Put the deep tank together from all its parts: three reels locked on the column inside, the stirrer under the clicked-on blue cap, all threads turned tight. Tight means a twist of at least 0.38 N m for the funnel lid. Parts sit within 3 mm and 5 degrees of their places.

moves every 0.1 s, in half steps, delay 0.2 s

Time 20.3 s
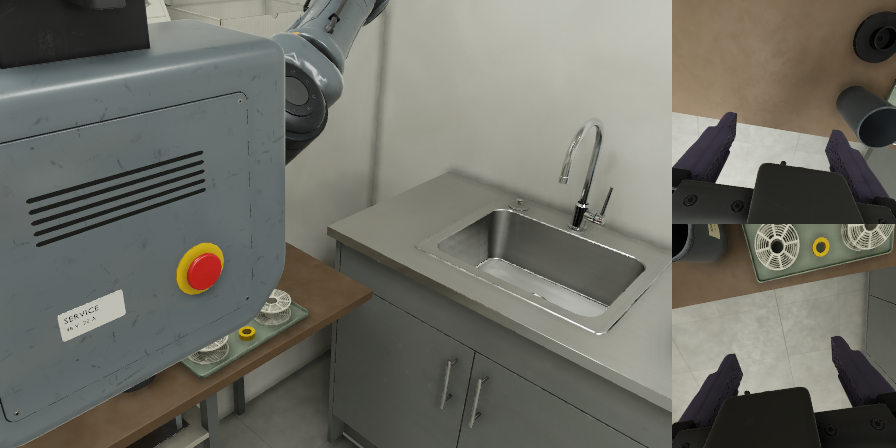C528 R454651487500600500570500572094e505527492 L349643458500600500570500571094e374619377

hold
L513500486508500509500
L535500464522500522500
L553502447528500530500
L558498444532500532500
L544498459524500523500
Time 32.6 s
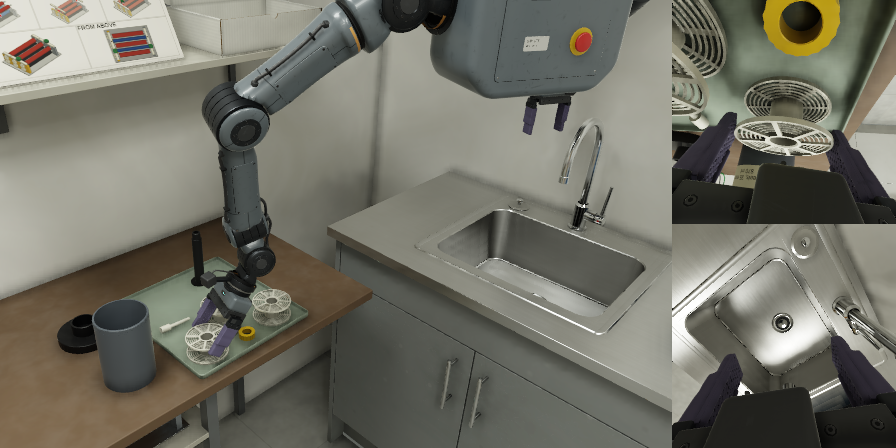C528 R644631640500600500593500536094e692507624 L433712508451582471551500414094e457581500

hold
hold
L497476511500504500493
L492450527502510499500
L481428552501518502500
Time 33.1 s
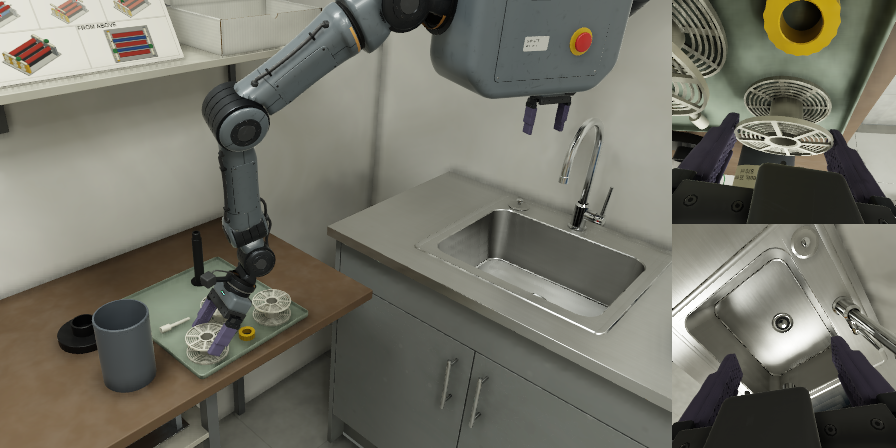C528 R644631640500600500593500536094e692507624 L434712509451582471550499414089e457581500

L478418572500526500500
L476414584500528500500
L474412584500528500500
L476416584500530500500
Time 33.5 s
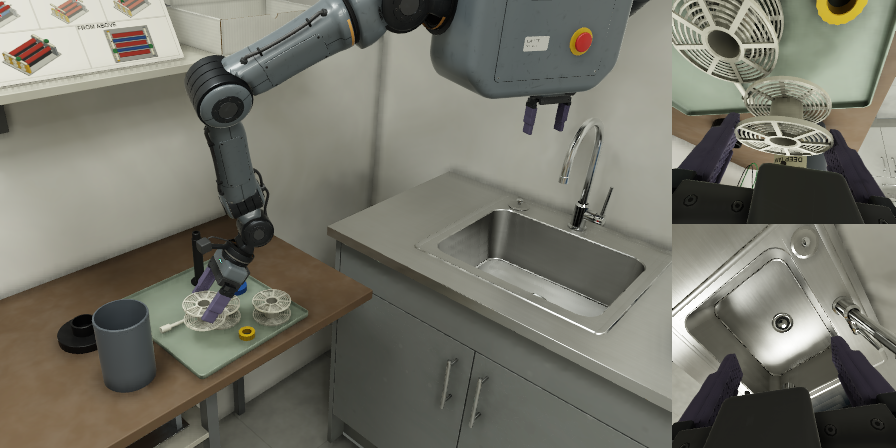C528 R644631640500600500593500536094e692507624 L430695521447582479536500407089e450570498

L476420587500530500500
L474424593500530500500
L474430597500532500500
L473440603500534500500
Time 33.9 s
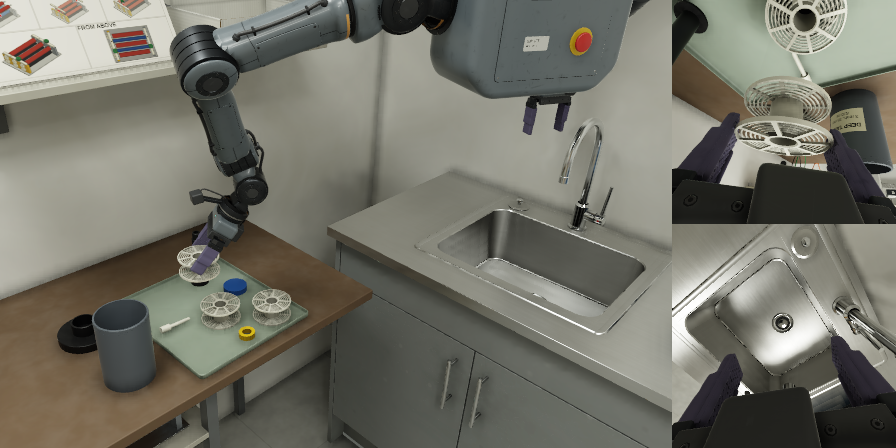C528 R644631640500600500593500536094e692507624 L424677541443582492514500401089e445558499

L472454605501534502500
L473484603501532502500
L476514592500528500500e502530536
L485532568500518500500
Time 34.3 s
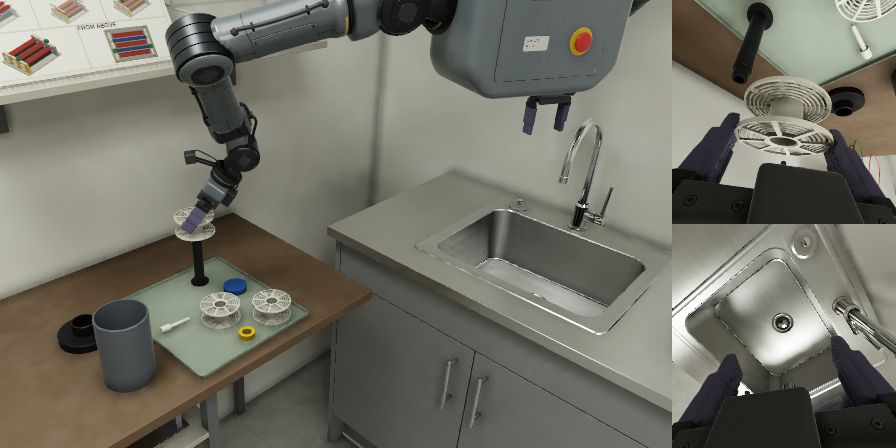C528 R644631640500600500593500536094e692507624 L419665561443582505491500400089e443554501

L490536540501510502500
L496528518500506500500
L499514507
hold
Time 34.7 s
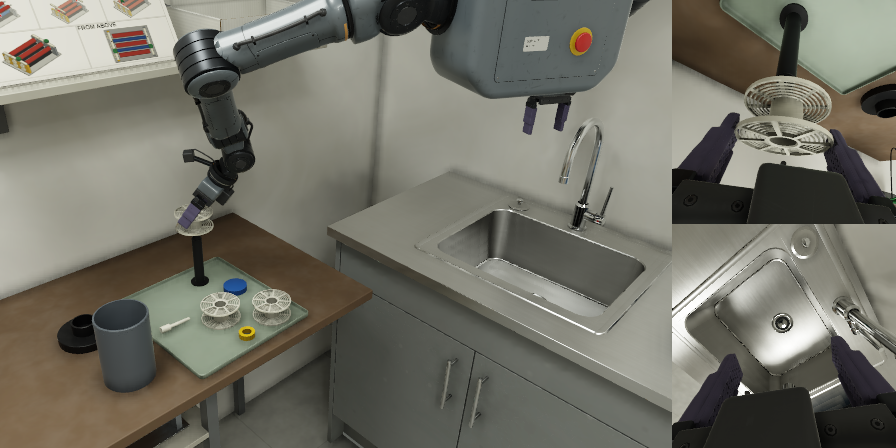C528 R644631640500600500593500536094e692507624 L415672576444582513476499403089e444561508

hold
L499500498
hold
hold
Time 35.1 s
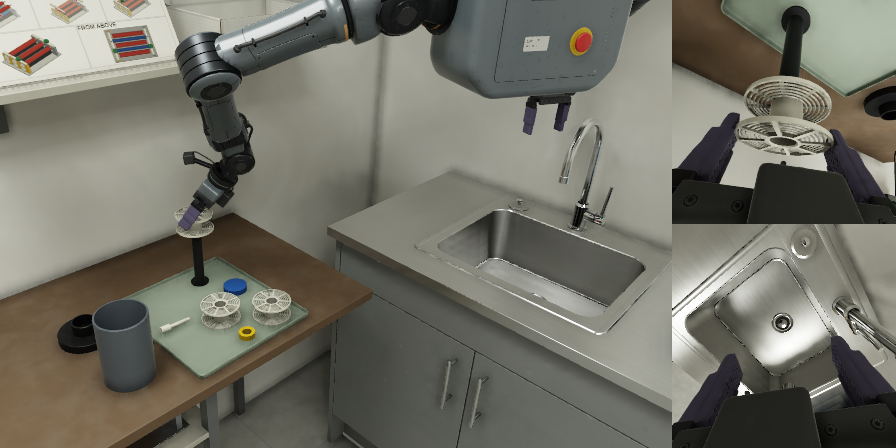C528 R644631640500600500593500536094e692507624 L415673577444582514475499403089e444563508

hold
L503510501
L504520503
L504526503
L501530502
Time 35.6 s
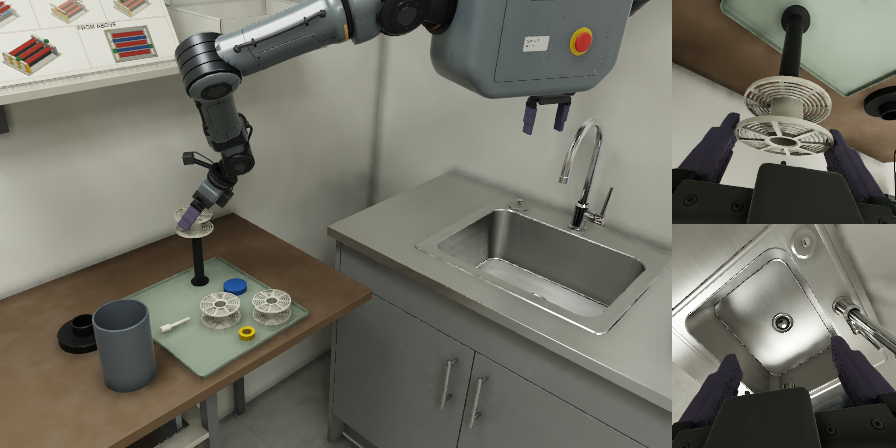C528 R644631640500600500593500536094e692507624 L415673577444582514476499403089e445563509

L500538500
L502546499
L502562499
L500578500
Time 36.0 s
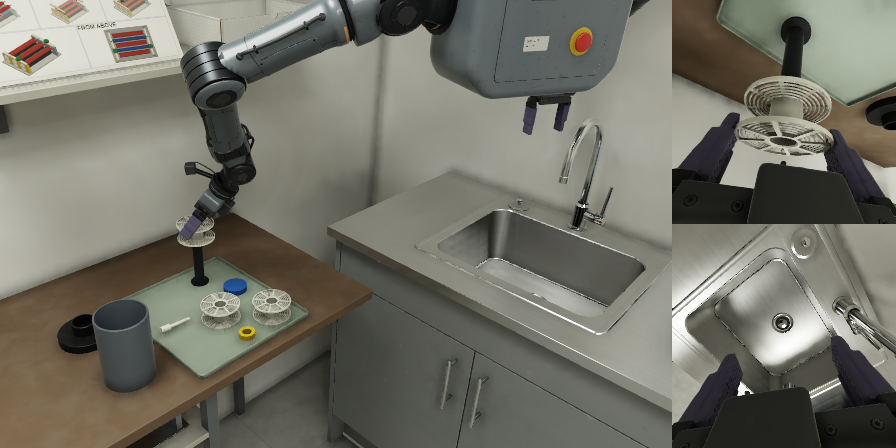C528 R644631640500600500593500536094e692507624 L416679577444582514476499403089e446568511

L500584500
L501582502
L501568502
L503552501
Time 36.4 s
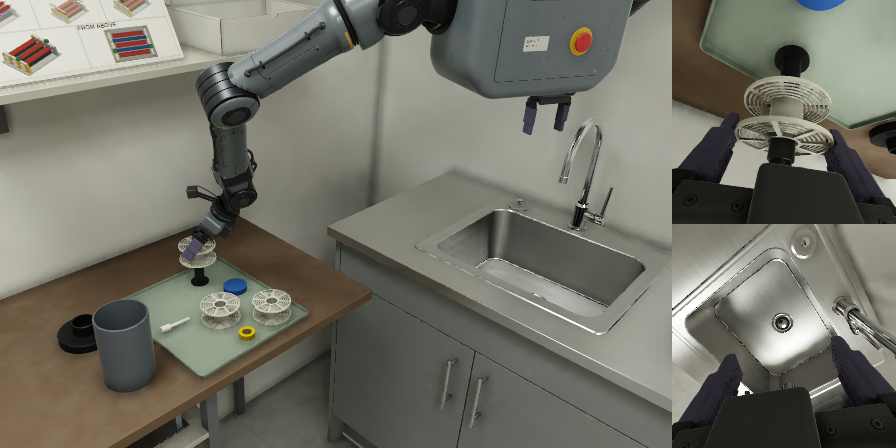C528 R644631640500600500593500536094e692507624 L416697577444582513476499403089e452579517

L499538498
L499526498500500500510
L500512500
hold
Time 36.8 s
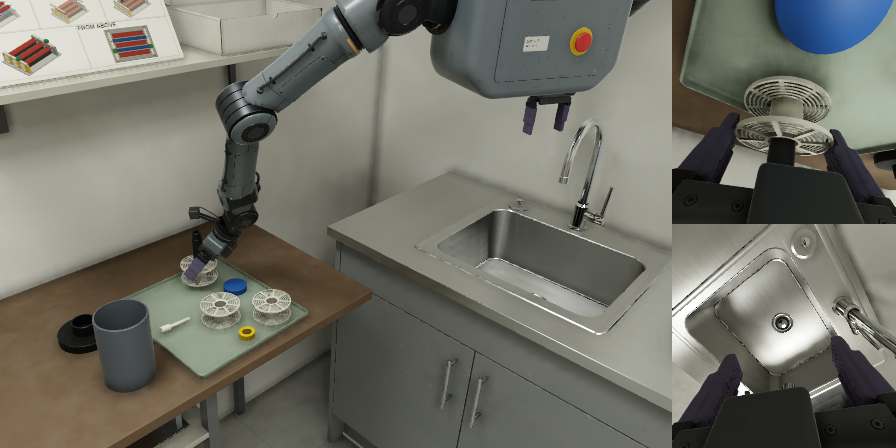C528 R644631640500600500593500536094e692507624 L416709577444582514476499403089e459588523

hold
L500500500
hold
hold
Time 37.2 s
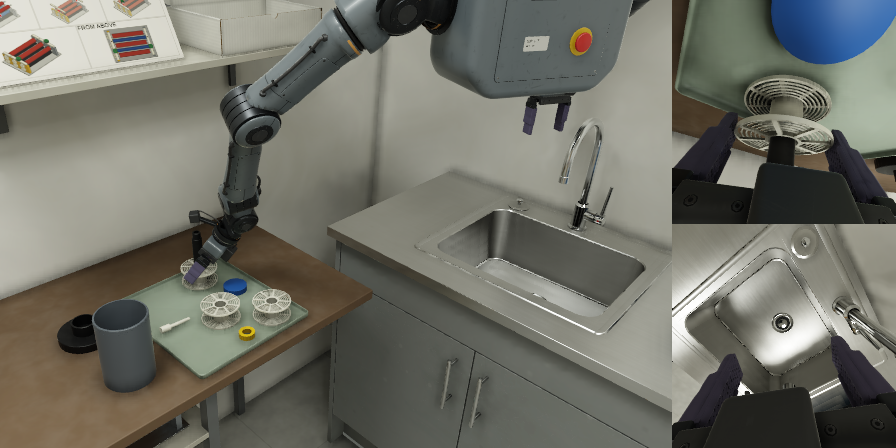C528 R644631640500600500593500536094e692507624 L416711577444582514476499403094e460589524

hold
L516476496
L534456488
L555458471500496500500
L577470457500490500500
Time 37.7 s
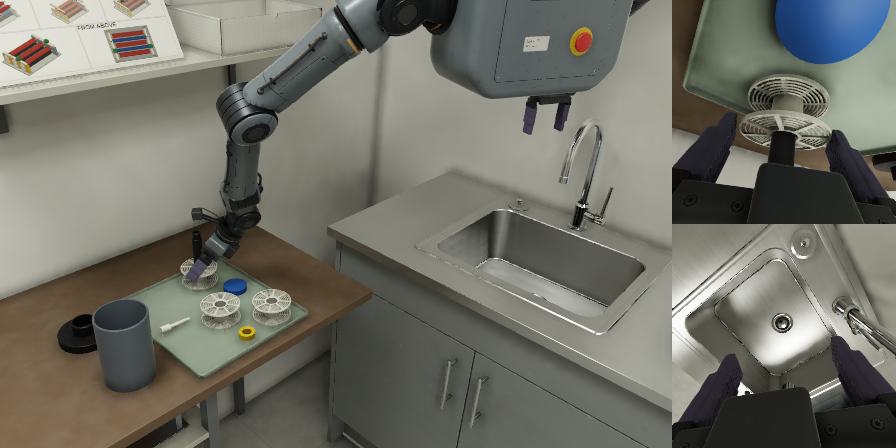C528 R644631640500600500593500536094e692507624 L418707577444582514476500403094e458587522

L596478442500486500500
L602482433500484500500
L608488430500484500500
L609496429500484500500
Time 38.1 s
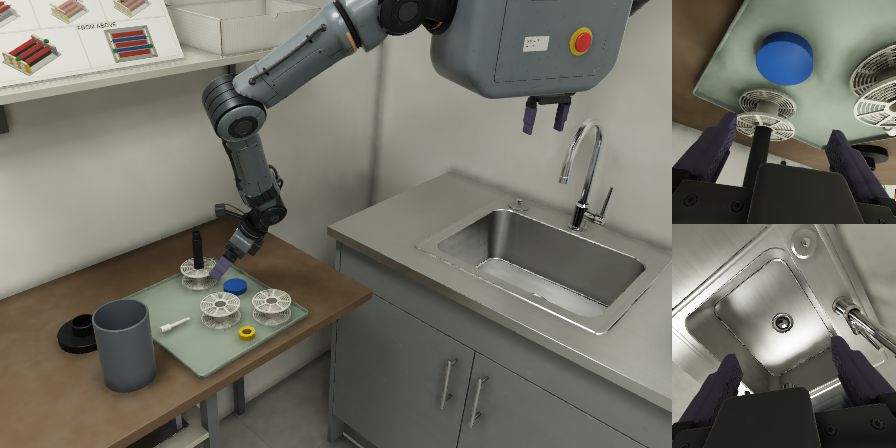C528 R644631640500600500593500536094e693507624 L436701566443582509483500401094e454581512

L611506428500482500500
L606514431500484500500
L582522447500488500500
L553524463500492500500
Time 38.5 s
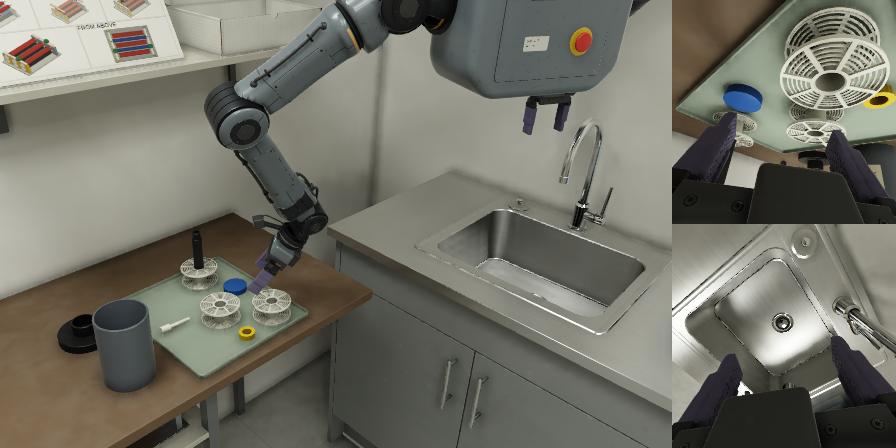C528 R644631640500600500593500536094e692507624 L460700551443582502496500400094e456583506

L529518482
L514510492
hold
hold
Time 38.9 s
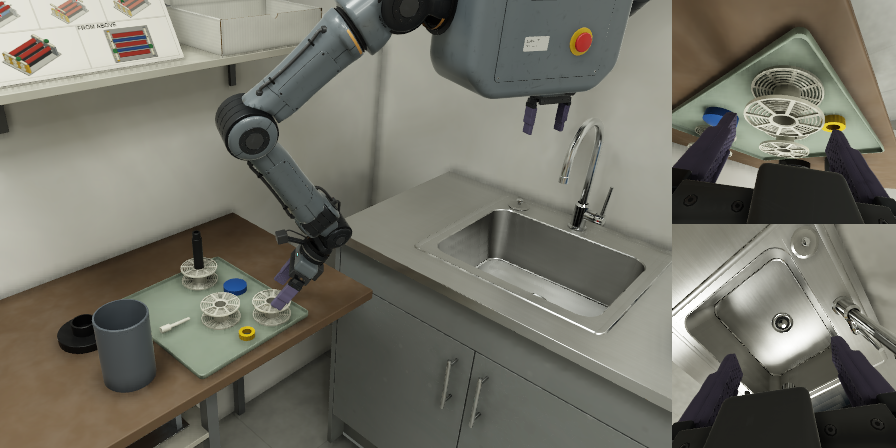C528 R644631640500600500593500536094e692507624 L470705544443582500501500400094e460588506

L500500500
hold
L494508501
L485526502
L478534501
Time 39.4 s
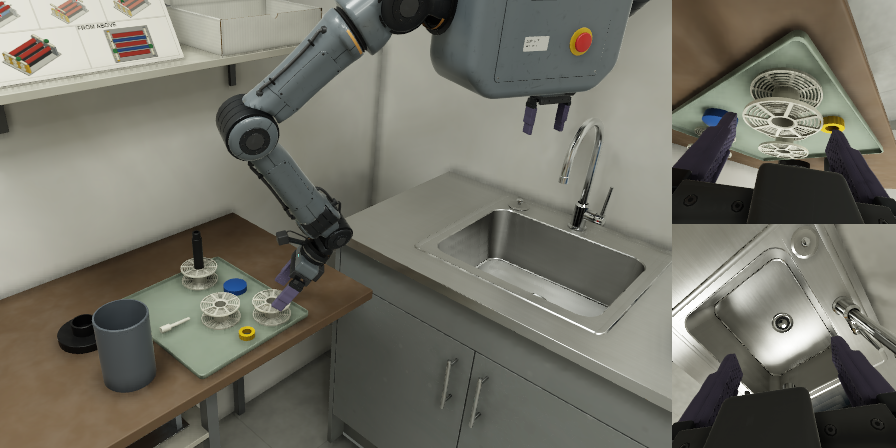C528 R644631640500600500593500536094e692507624 L470705544443582500501500400094e461588506

L479532500
L484522500
hold
hold
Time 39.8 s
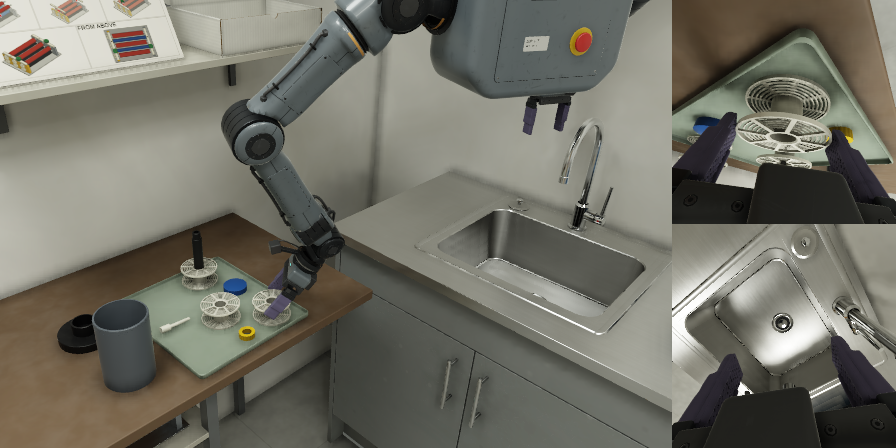C528 R644631640500600500593500536094e692507624 L466712544443582500501500400094e463591507

L500500500500500500493
hold
hold
hold
hold
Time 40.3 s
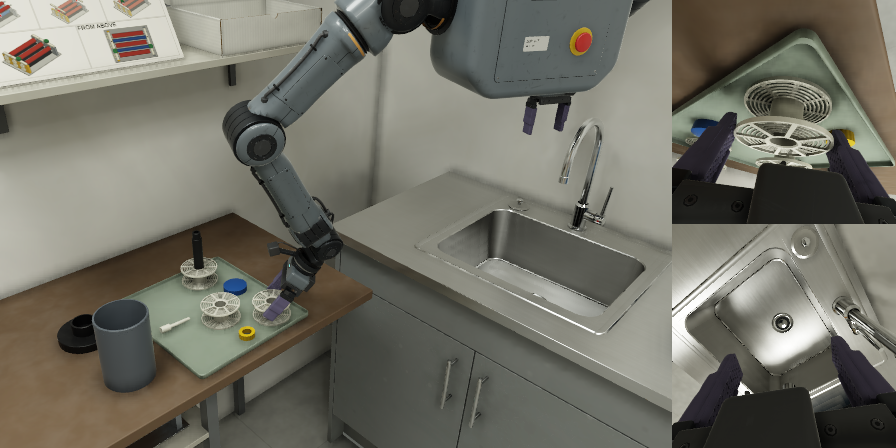C528 R644631640500600500593500536094e692507624 L465712544443582500501500400094e463592508

hold
hold
L500500500500500500494
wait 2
L491476505
L480450514
L461428524500498500500
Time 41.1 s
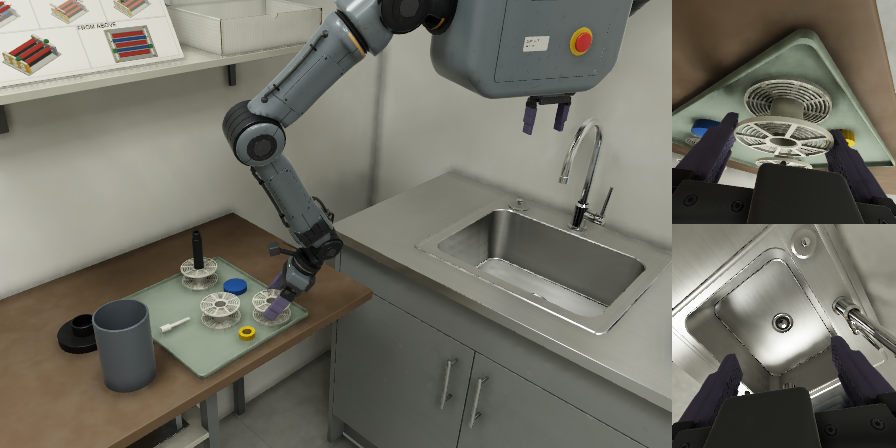C528 R644631640500600500593500536094e692507624 L465712544443582500501500400091e463592508

L448418534
L439414539
L437414540e472452479
L436416541e477460483
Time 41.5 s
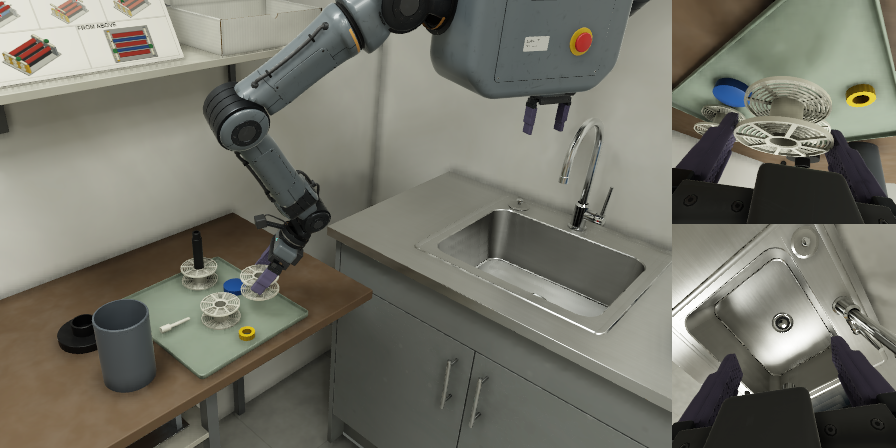C528 R644631640500600500593500536094e693507624 L456695550443582499501500400091e456582503

L433418544
L432422543
L428428547
L421438551
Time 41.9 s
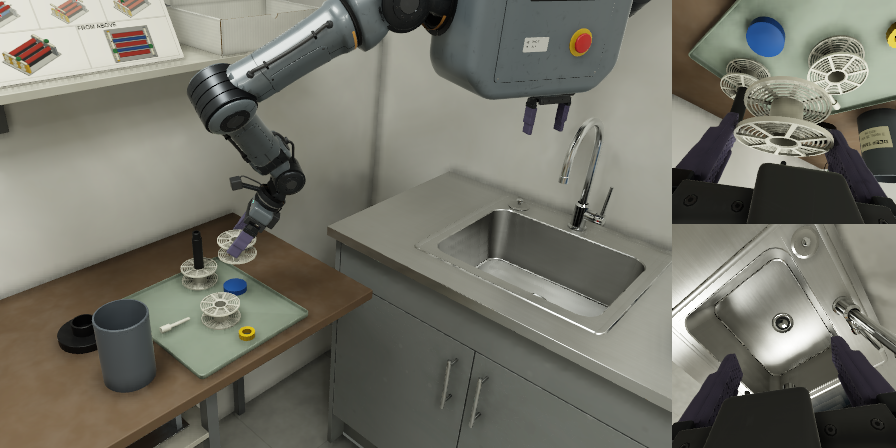C528 R644631640500600500593500536094e693507624 L442677559443582499501500400091e452574498

L419454552
L425486549
L435516543
L456532532
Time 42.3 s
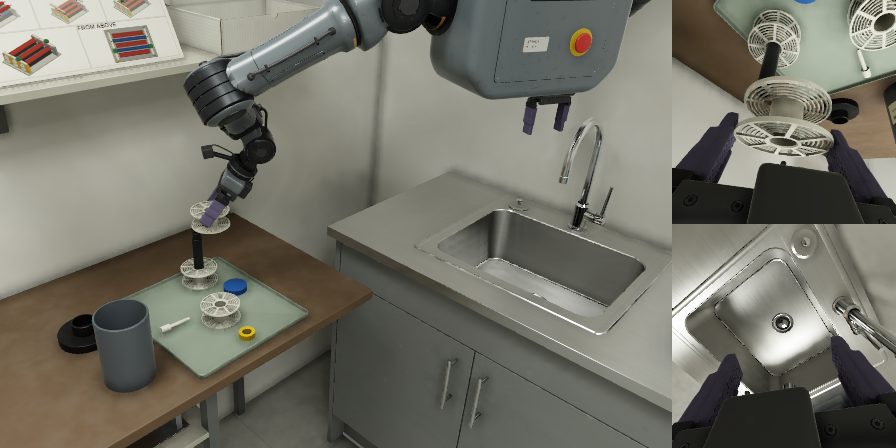C528 R644631640500600500593500536094e693507624 L425665571443582499502500400091e450572501

L474536519501502502500
L488528507
L497514502
L500506500
